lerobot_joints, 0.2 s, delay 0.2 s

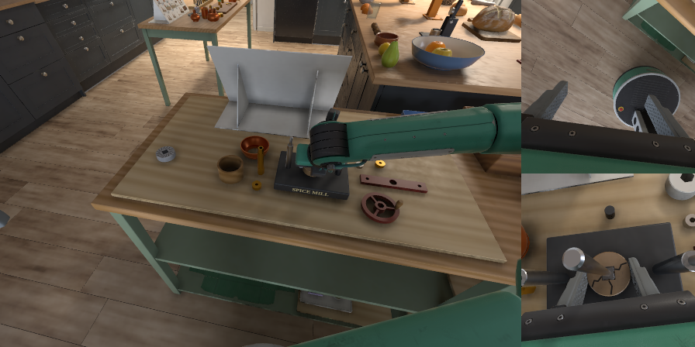R joints 95 53 -107 125 -130 81 99, 569 -262 62, 54 -20 -82, -34 -94 0, 57. L joints 98 81 -80 121 100 -104 42, 436 419 191, 0 0 -100, 0 -100 0, 110. Torso joints 534. Base. Camera 133 -16 526, 68 -15 -72, -21 -98 0
{"right_j1.pos": 95.4, "right_j2.pos": 53.3, "right_j3.pos": -106.8, "right_j4.pos": 125.4, "right_j5.pos": -130.3, "right_j6.pos": 81.3, "right_j7.pos": 98.7, "right_grip.pos": 52, "left_j1.pos": 97.6, "left_j2.pos": 80.9, "left_j3.pos": -80.4, "left_j4.pos": 121.2, "left_j5.pos": 100.0, "left_j6.pos": -103.9, "left_j7.pos": 41.6, "left_grip.pos": 100, "t1.pos": 534.3, "forward.pos": 0.0, "left.pos": 0.0, "turn_left.pos": 0.0}

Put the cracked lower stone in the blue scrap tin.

{"right_j1.pos": 102.1, "right_j2.pos": 54.2, "right_j3.pos": -102.7, "right_j4.pos": 126.3, "right_j5.pos": -121.4, "right_j6.pos": 85.2, "right_j7.pos": 94.8, "right_grip.pos": 43, "left_j1.pos": 97.5, "left_j2.pos": 81.0, "left_j3.pos": -80.5, "left_j4.pos": 121.3, "left_j5.pos": 99.9, "left_j6.pos": -103.7, "left_j7.pos": 41.6, "left_grip.pos": 100, "t1.pos": 535.8, "forward.pos": 0.1, "left.pos": 0.1, "turn_left.pos": 0.0}
